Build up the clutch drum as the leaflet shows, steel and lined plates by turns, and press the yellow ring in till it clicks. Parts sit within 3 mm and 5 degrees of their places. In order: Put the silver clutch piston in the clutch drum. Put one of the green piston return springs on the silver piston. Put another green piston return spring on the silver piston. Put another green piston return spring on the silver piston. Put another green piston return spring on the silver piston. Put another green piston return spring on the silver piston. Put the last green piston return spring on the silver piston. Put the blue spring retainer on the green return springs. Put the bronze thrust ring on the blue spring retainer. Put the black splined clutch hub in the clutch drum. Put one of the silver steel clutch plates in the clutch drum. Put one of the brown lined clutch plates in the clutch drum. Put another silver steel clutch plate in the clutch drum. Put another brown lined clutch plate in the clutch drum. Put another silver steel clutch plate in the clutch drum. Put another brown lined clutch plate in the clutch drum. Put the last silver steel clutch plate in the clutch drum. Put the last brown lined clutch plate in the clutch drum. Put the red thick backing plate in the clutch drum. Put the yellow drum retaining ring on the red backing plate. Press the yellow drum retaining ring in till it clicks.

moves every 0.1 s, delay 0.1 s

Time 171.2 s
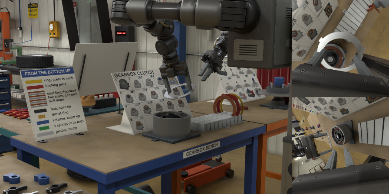C509 R566551722450571451551570550022e655482780 L535563692526594520587487453087e481477633

R539513536515500484500e507474499 L488513486493514513500
R538512536515500484500e505476499 L488512487492514513500
R537511536515500484500e502477498 L489508490493514513500
R536511536515499484500 L491507492493514513500
R530509530516500484500 L492510493494511511500
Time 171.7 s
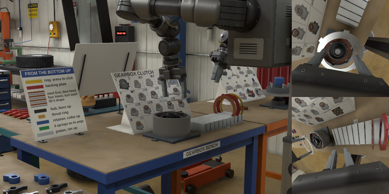C509 R584557739471591471566541563022e659471780 L529569687507600504575497434087e487473644

R524508523516500484500 L493513493496508508500
R523516522516500484500 L493521493498504504500
R523526523515499484500 L494525493499502502500
R519534519513500486500 L496521496
R512533512510500490500e469511497 L499510500500500500500
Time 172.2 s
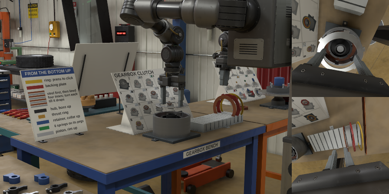C509 R595567751495600495572507569022e647469778 L526578684500600500569500428087e489479647

R506523505506500494500 L501502501
hold
hold
R500499499
hold
